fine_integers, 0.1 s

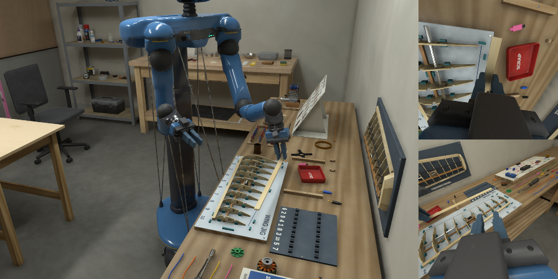R 467 -330 204, 94 0 -34, 0 -100 0, 23. L 633 10 88, 21 10 -97, 87 43 24, 17. Base. Camera 1448 -1096 752, -70 59 -40, 65 76 -2
46691,-32992,20387,25690,-36,18034,2301,63340,968,8824,15894,25420,3049,1712,0,0,0

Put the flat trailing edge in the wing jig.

46694,-32976,20394,25691,-28,18036,2301,63066,-1393,6945,15981,25293,3090,11,0,3,1
